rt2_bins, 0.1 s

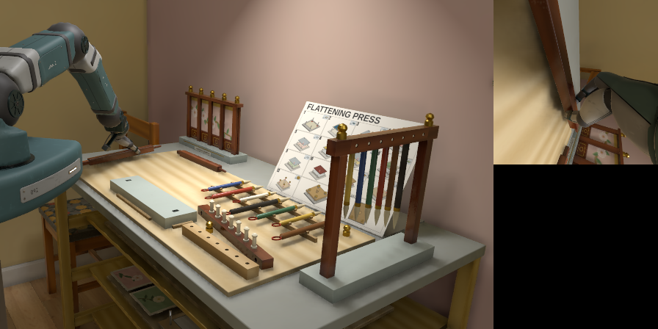R 23 789 43, 48 54 -69, -74 67 0, 6, tips 15 32 124, 15 62 125, 7 44 67. Base. Camera 608 -731 462, -12 95 -28, 99 13 5

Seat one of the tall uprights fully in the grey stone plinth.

0 136 123 143 133 124 128 255 128 128 128 128 128 128 128 128 128 128 128 128
